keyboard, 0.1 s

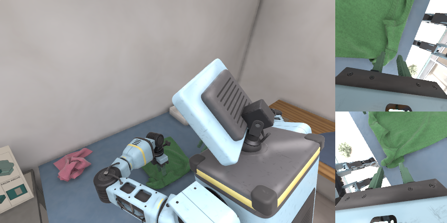R 219 772 720, -44 85 -29, -28 17 94, 43. L -13 820 592, 18 96 -20, 57 -27 -77, 33. Base. Camera 911, 1 57 82, 100 -2 0

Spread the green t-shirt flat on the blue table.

R> d2 f2 k3 e3 l1 L> f3 w1 k1 l1 x1
